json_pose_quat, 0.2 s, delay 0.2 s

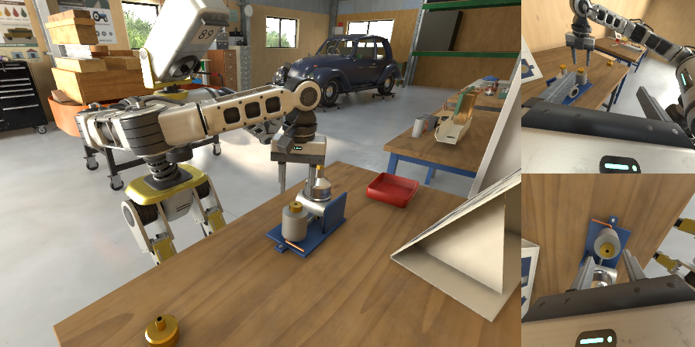R 511 4 1024, 0 0 -100, -86 -50 0, 50. L 272 212 1146, 44 -88 -19, -90 -44 -4, 110. Base. Camera 808 -442 1317, -60 67 -43, 74 67 0
{"right": {"position": [0.511, 0.004, 1.024], "rotation": [0.002, -0.867, 0.499, -0.001], "gripper": 0.050}, "left": {"position": [0.272, 0.212, 1.146], "rotation": [0.326, 0.646, -0.418, 0.549], "gripper": 0.110}, "base": [0.000, 0.000, 0.000]}

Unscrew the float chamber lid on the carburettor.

{"right": {"position": [0.512, 0.005, 1.020], "rotation": [-0.001, -0.868, 0.497, 0.000]}}
